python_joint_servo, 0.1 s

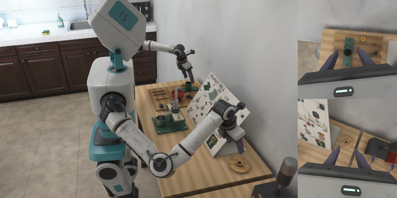R joints 62 51 -33 93 -112 99 6, 573 -333 181, 39 16 -91, 36 -93 0, 60. L joints 94 69 -93 101 -107 77 56, 535 418 105, 35 14 -93, 38 -93 0, 77. Torso joints 392. Base. Camera 171 -1033 924, 4 83 -56, 100 -7 -3
right.servo_j([1.077, 0.886, -0.576, 1.625, -1.946, 1.724, 0.099])
right.gripper.move(0.060)
left.servo_j([1.637, 1.202, -1.628, 1.760, -1.860, 1.349, 0.979])
left.gripper.move(0.077)
torso.move(0.392)
base.move(0.000, 0.000, 0.000)

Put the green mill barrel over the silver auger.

left.servo_j([1.628, 1.204, -1.631, 1.764, -1.871, 1.338, 0.985])
